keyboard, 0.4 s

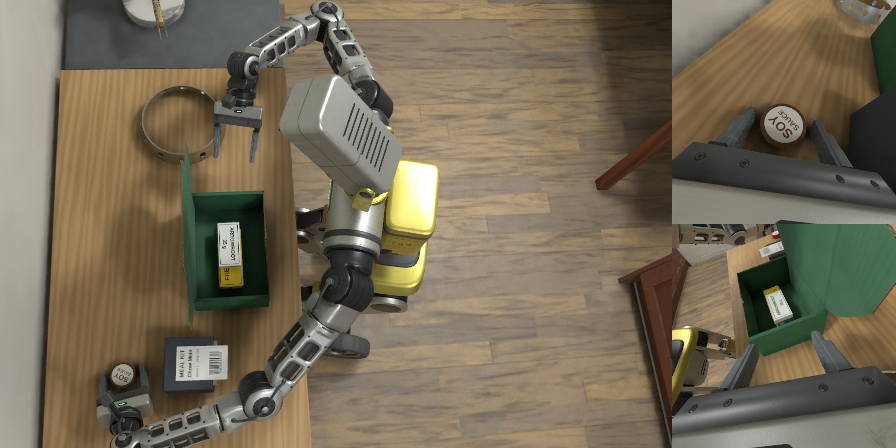R -65 1491 677, -8 57 -82, -100 0 10, 74. L -298 1633 174, -22 57 79, 96 0 27, 77. Base. Camera 1650, 11 94 32, 99 -12 0

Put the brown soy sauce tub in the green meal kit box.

L> x23
